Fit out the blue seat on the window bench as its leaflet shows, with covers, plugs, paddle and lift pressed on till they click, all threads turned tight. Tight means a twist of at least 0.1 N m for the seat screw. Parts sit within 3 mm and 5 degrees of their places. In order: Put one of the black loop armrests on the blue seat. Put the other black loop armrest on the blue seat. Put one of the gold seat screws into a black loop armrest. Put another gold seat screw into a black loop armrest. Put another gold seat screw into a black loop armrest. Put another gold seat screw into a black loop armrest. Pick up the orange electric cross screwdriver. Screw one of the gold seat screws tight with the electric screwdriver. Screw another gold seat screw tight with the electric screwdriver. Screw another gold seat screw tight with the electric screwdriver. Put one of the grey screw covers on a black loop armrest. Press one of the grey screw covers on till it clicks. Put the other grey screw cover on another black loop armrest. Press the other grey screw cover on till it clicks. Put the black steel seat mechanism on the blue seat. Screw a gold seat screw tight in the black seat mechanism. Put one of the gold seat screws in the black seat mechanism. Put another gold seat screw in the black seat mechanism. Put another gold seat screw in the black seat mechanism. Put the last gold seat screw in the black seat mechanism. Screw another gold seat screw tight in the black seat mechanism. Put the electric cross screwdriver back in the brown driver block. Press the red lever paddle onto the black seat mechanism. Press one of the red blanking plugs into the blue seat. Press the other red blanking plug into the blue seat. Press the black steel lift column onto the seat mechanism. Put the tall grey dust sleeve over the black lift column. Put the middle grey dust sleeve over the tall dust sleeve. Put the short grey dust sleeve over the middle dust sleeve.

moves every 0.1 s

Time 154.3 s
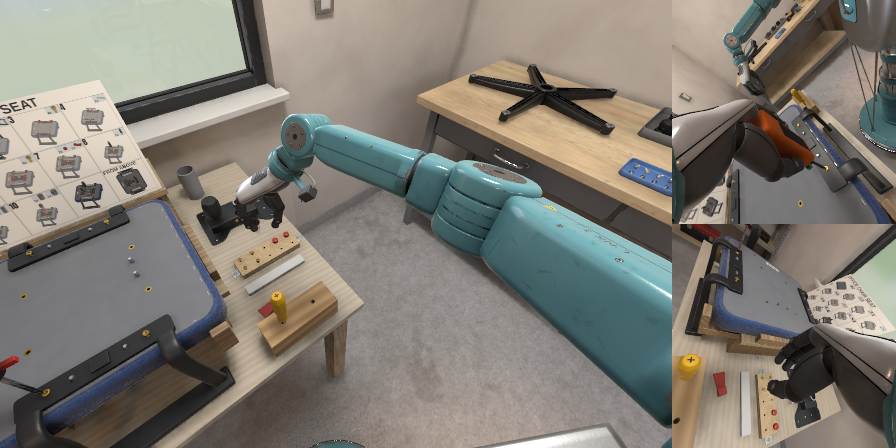C548 R458610353500600500400500501026t515526624i524567626m506567625e537558311 L381589279501600500421500439035t517479624i525429626m505429625e364541197

L500506499
hold
L498506499
hold
L500506500
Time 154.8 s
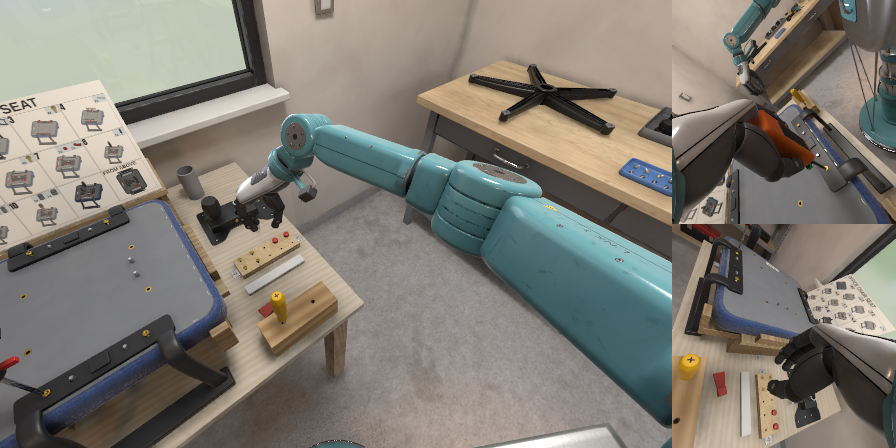C548 R458610353500600500400500501026t515526624i524567626m506567625e537558311 L381590279501600500421500439035t517479624i525429626m505429625e364541197

hold
hold
hold
L499507499
hold
